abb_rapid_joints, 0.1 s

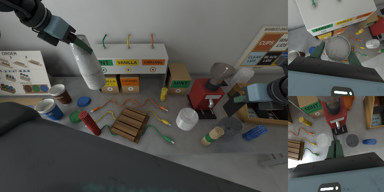R joints 78 55 -49 125 -113 93 44, 472 -246 280, 47 13 -87, 25 -97 -1, 3. L joints 128 80 -83 121 -88 83 30, 436 364 411, 56 -13 -82, -24 -97 -1, 68. Torso joints 490. Base. Head 17 49. Camera 124 23 591, 63 19 -75, 29 -96 0
T_ROB_R: MoveAbsJ [78.3,55.2,-49.4,124.6,-113.1,93.0,44.2], vmax, fine, tool0;
T_ROB_R: g_MoveTo 3.3;
T_ROB_L: MoveAbsJ [127.9,79.6,-83.3,121.4,-87.7,82.8,29.6], vmax, fine, tool0;
T_ROB_L: g_MoveTo 68.2;
Set_torso [490.4];
Set_base [0.0,0.0,0.0];
Set_head [17.1,48.7];

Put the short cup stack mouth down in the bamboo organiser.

T_ROB_R: MoveAbsJ [78.1,55.2,-49.5,124.5,-113.3,92.8,44.1], vmax, fine, tool0;
T_ROB_R: g_MoveTo 3.5;
T_ROB_L: MoveAbsJ [127.8,80.0,-84.3,123.1,-88.0,81.8,30.2], vmax, fine, tool0;
T_ROB_L: g_MoveTo 64.5;
Set_torso [491.4];
Set_base [0.0,-0.1,0.0];
Set_head [17.0,48.7];
